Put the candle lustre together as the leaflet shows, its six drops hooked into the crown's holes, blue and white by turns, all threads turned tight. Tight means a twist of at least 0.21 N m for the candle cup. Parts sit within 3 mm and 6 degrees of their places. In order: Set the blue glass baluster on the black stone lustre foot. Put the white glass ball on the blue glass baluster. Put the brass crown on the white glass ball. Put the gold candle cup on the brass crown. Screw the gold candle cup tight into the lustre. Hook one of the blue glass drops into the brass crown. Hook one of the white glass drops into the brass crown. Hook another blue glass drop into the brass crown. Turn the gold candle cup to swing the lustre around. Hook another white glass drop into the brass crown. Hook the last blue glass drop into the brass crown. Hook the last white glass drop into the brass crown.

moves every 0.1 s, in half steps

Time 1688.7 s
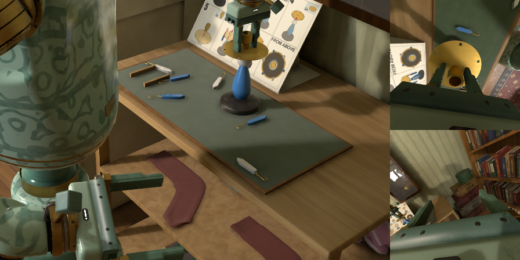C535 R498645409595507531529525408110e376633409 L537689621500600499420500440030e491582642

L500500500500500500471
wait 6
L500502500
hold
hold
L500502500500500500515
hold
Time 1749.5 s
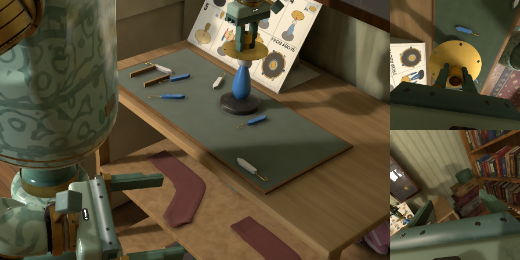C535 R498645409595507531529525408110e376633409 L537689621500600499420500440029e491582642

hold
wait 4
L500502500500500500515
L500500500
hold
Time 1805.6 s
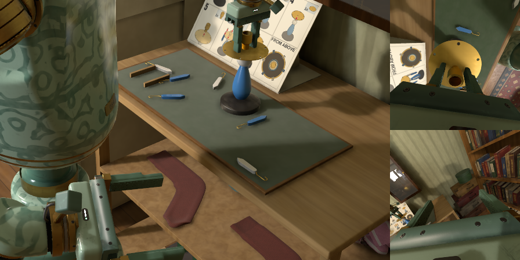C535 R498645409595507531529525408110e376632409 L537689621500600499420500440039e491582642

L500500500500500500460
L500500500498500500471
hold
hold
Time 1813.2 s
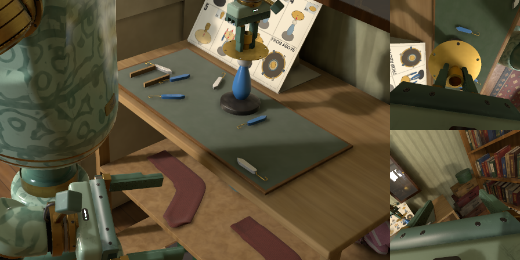C535 R498645409595507531529525408110e376632409 L537689621500600499420500440029e491582642

L500500500498500500470
hold
hold
L500500500500500500500
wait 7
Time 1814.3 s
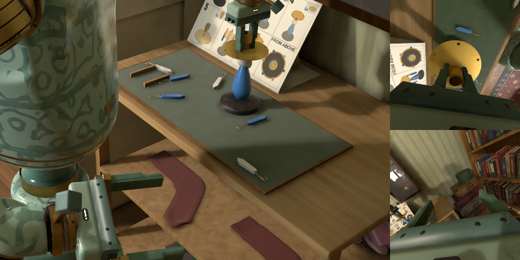C535 R498645409595507531529525408110e376632409 L537689621500600499420500440029e491582642

L500500500500500500515
hold
hold
hold
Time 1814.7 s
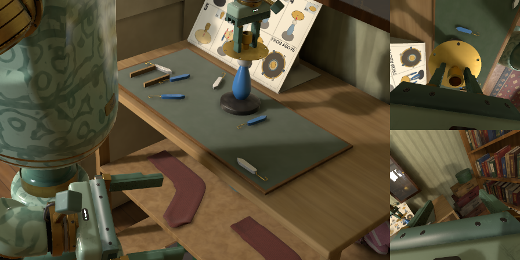C535 R498645409595507531529525408110e376632409 L537689621500600499420500440044e491582642

L500500500500500500460
L500500500500500500460
L498500500500500500470
hold
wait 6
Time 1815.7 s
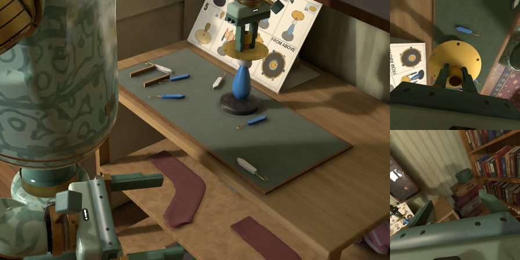C535 R498645409595507531529525408110e376632409 L537689621500600499420500440029e491582642

L500500500500500500515
hold
hold
hold
L500500500500500500460
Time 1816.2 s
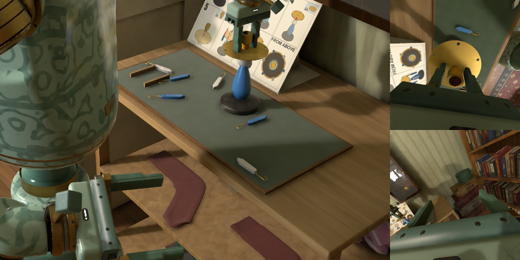C535 R498645409595507531529525408110e376632409 L537689621500600499420500440044e491582642

L500500500500500500460
L500500500500500500461
hold
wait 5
L498500500500500500515
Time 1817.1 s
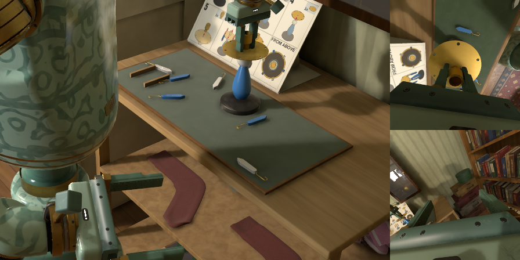C535 R498645409595507531529525408110e376632409 L537689621500600499420500440029e491582642

hold
hold
hold
L500500502500500500460
L500500502500500500460
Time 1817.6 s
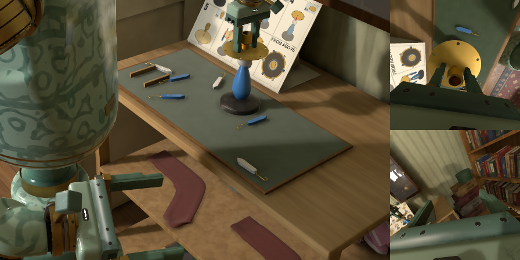C535 R498645409595507531529525408110e376632409 L537689621500600499420500440043e491582642

L500500500500500500460
L500500500500500500490
L500500500498500500490
L500500500500500500490
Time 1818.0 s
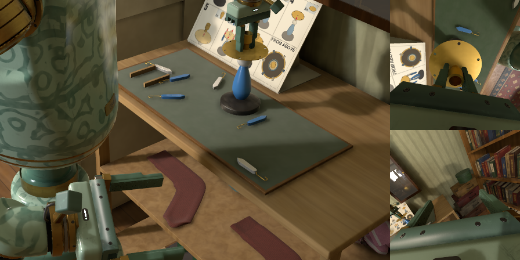C535 R498645409595507531529525408110e376632409 L537689622500600499420500440029e491582642

hold
hold
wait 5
L500500500500500500515
hold
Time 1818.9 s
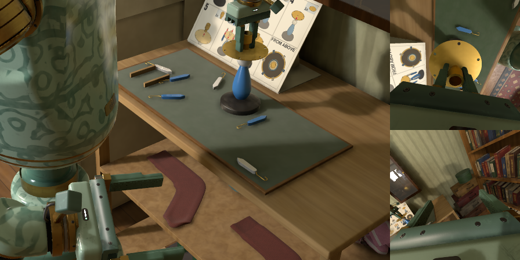C535 R498645409595507531529525408110e376632409 L537689621500600499420500440043e491582642

hold
hold
L500500500500500500460
L500500500500500500460
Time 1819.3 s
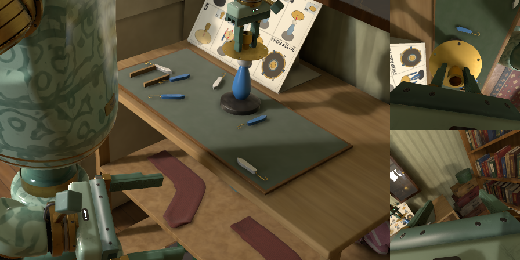C535 R498645409595507531529525408110e376632409 L537689621500600499420500440029e491582642

L500500500500500500461
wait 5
L500502500
hold
hold
L500502500500500500515
hold
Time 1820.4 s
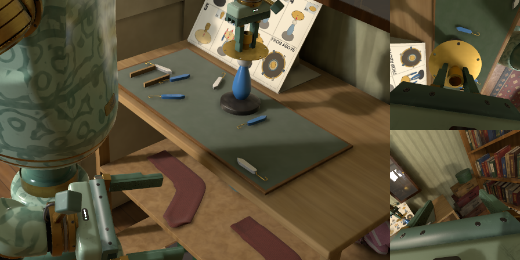C535 R498645409595507531529525408110e376632409 L537689621500600499420500440043e491582642

L500500500
hold
hold
L498500500500500500460
L498500500500500500460
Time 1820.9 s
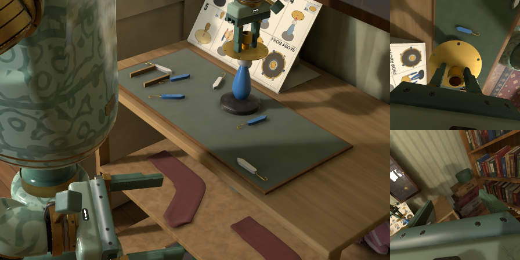C535 R498645409595507531529525408110e376632409 L537689621500600499420500440030e491582642

L500500500498500500460
L500500500498500500490
L500500500500500500490
L500500500500500500490
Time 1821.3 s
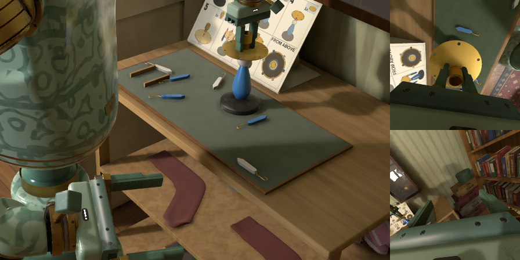C535 R498645409595507531529525408110e376632409 L537689621500600499420500440029e491582642

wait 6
L500502500
hold
hold
L500502500500500500515
hold
L500500500
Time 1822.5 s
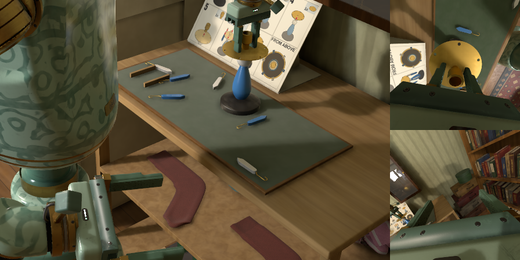C535 R498645409595507531529525408110e376632409 L537689621500600499420500440044e491582642

hold
hold
L498500500500500500460
L498500500500500500460
L500500500500500500465
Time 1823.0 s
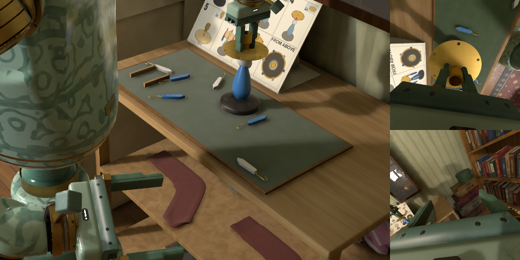C535 R498645409595507531529525408110e376632409 L537689621500600499420500440029e491582642

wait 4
L500502500
hold
hold
L500502500500500500515
hold
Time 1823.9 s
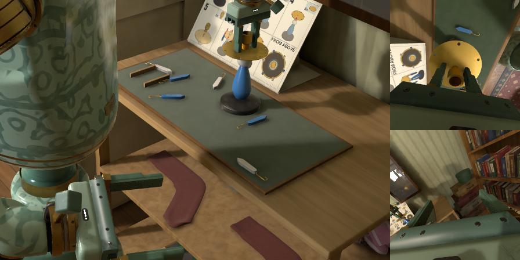C535 R498645409595507531529525408110e376632409 L537689621500600499420500440044e491582642

L498500500
hold
L498500500498500500460
L500500500500500500460
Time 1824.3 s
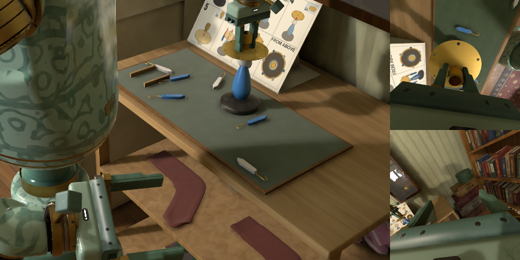C535 R498645409595507531529525408110e376632409 L537689621500600499420499440029e491582642

L500500502500500500468
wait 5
L500502500
hold
hold
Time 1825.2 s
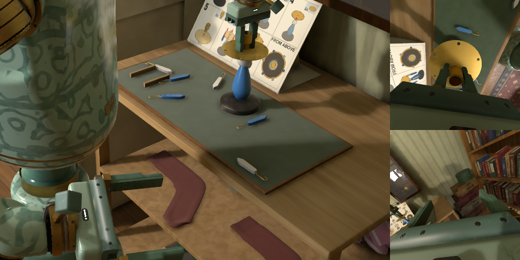C535 R498645409595507531529525408110e376632409 L537689621500600499420499440029e491582642

L500502500500500500515
hold
hold
L500500500
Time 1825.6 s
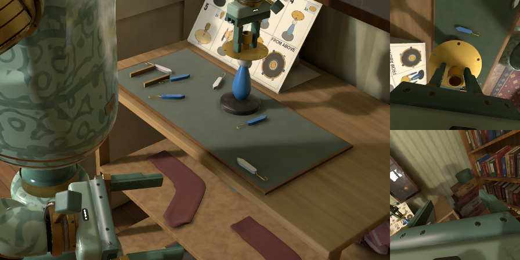C535 R498645409595507531529525408110e376632409 L537689621500600499420500440044e491582642

L500500500500500500460
L500500500500500500460
L498500500500500500468
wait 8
L498502502
hold
hold
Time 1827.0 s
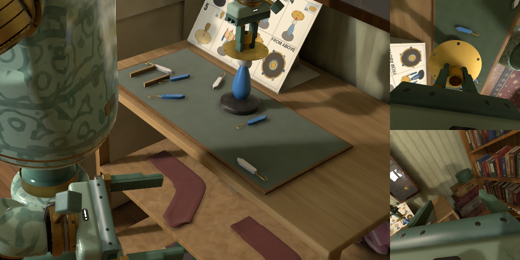C535 R498645409595507531529525408110e376632409 L537689621500600499420500440029e491582642

L498502500500500500515
hold
hold
hold
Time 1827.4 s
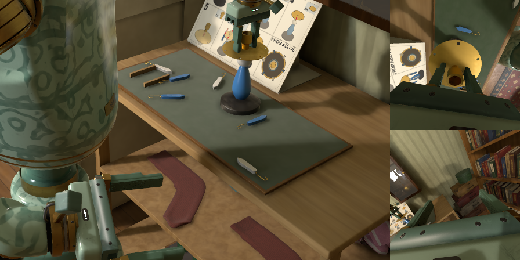C535 R498645409595507531529525408110e376632409 L537689621500600499420500440044e491582642

L500500502500500500460
L500500502500500500460
L498500500498500500471
hold
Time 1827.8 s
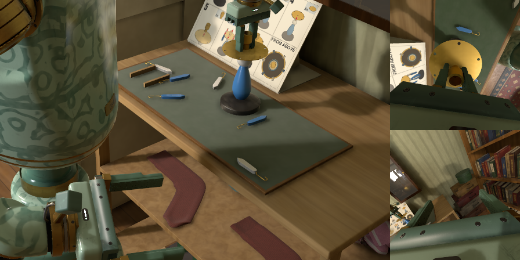C535 R498645409595507531529525408110e376632409 L537689622500600499420500440029e491582642

hold
L498500500500500500500
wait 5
L500502500
hold
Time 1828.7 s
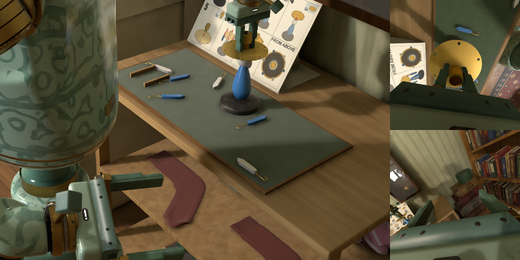C535 R498645409595507531529525408110e376632409 L537689622500600499420500440029e491582643

hold
hold
L498502500500500500515
L498500500
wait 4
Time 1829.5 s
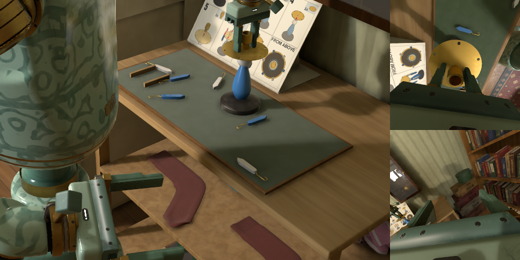C535 R498645409595507531529525408110e376632409 L537689622500600499420500440044e491582643

hold
hold
L500500500500500500460
L500500500500500500460
L500500500500500500467
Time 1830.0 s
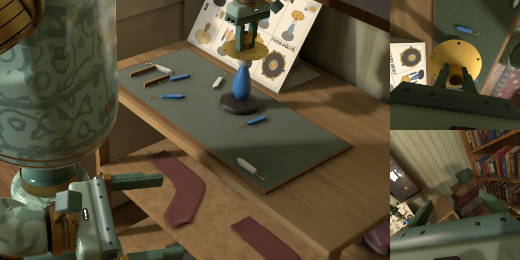C535 R498645409595507531529525408110e376632409 L537689622500600499420500440029e491582642

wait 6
L500502500
hold
hold
hold
L500502500500500500515
L500500500
hold
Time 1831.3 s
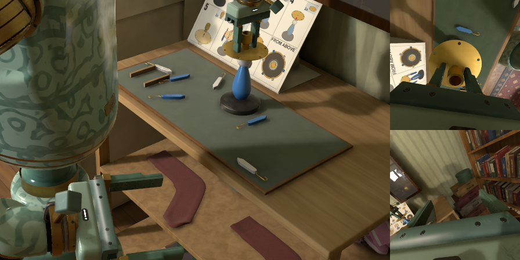C535 R498645409595507531529525408110e376632409 L537689622500600499420499440044e491582642

hold
L500500500500500500460
L500500500500500500460
L500500500500500500471
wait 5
L500502500
hold
hold
